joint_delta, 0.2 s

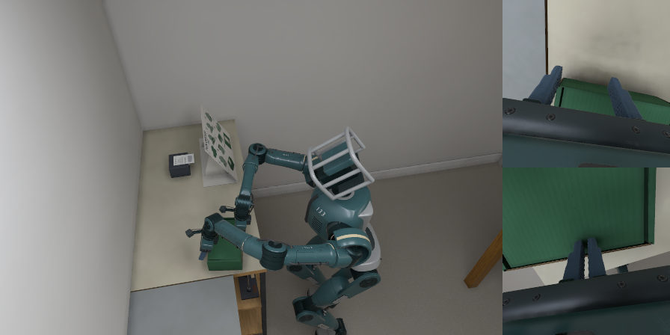R joints 98 20 -93 98 -92 87 82, 462 -31 88, 16 -1 -99, -6 -100 0, 7. L joints 111 12 -118 68 -77 63 50, 623 62 109, 35 -3 -94, -6 -100 0, 68. Torso joints 303. Base. Camera 424 957 1464, -3 -71 -70, -100 8 -4

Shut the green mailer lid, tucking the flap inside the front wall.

R544534532519552542484513 L531553506551512504496488 B500500500
